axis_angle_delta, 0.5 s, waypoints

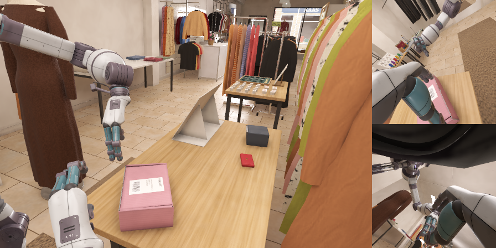R 461 -351 216, 9 96 -27, -20 29 94, 74, tips 21 11 153, 30 105 155, 6 105 154. L 542 -85 192, 9 -1 -100, 17 99 1, 119, tips 21 14 152, 30 -130 153, 6 -130 155. Base. Camera 566 -841 581, 26 89 -38, 96 -26 4

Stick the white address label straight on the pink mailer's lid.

right position: 0.0 0.0 0.0; rotation: 0.86 -0.40 0.33 0.1; gripper: 7.4; thumb: 0.0 0.0 0.0; index: 0.0 0.0 0.0; middle: 0.0 0.1 0.0
left position: 3.6 6.1 3.6; rotation: 0.03 0.85 0.53 9.7; gripper: 11.9; thumb: 0.0 0.0 0.0; index: 0.0 0.0 0.0
base: 0.0 0.0 0.0
